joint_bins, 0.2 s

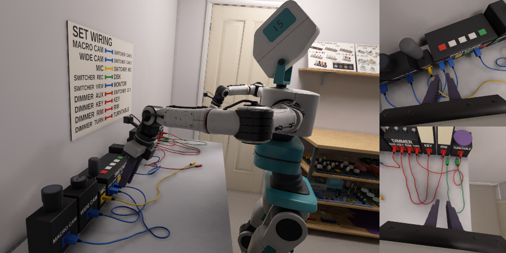R joints 114 69 -113 123 81 -71 49, 466 -291 132, 37 4 -93, 10 -99 0, 22. L joints 104 74 -110 93 86 -62 19, 539 457 89, 37 -1 -93, -2 -100 0, 22. Torso joints 372. Base. Camera 146 1069 468, 28 -93 -23, -95 -31 9

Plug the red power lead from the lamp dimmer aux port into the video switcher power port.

128 128 128 128 128 128 128 43 126 129 134 144 138 126 95 43 128 128 128 128
